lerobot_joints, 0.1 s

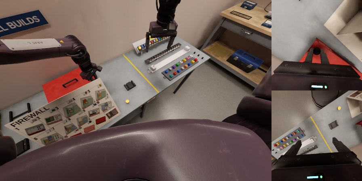R joints 135 27 -132 89 -74 39 142, 535 -201 341, 0 0 -100, 0 100 0, 110. L joints 105 28 -130 81 -60 17 -156, 556 212 114, 0 1 -100, -88 48 1, 23. Torso joints 812. Base. Camera 121 -10 665, 48 -8 -87, -17 -99 0
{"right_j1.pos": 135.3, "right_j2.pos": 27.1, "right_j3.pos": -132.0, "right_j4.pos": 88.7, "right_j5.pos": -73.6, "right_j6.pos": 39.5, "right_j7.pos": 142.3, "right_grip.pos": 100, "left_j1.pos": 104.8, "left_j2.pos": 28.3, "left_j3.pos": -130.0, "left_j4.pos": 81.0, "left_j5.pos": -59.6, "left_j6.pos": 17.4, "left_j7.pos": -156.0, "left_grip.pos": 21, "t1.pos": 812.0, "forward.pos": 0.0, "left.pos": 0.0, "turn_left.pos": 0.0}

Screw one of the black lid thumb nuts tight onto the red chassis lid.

{"right_j1.pos": 135.3, "right_j2.pos": 27.1, "right_j3.pos": -132.0, "right_j4.pos": 88.7, "right_j5.pos": -73.6, "right_j6.pos": 39.5, "right_j7.pos": 142.4, "right_grip.pos": 100, "left_j1.pos": 104.7, "left_j2.pos": 28.2, "left_j3.pos": -129.9, "left_j4.pos": 80.9, "left_j5.pos": -59.4, "left_j6.pos": 17.3, "left_j7.pos": -156.0, "left_grip.pos": 31, "t1.pos": 812.0, "forward.pos": -0.1, "left.pos": 0.0, "turn_left.pos": 0.0}
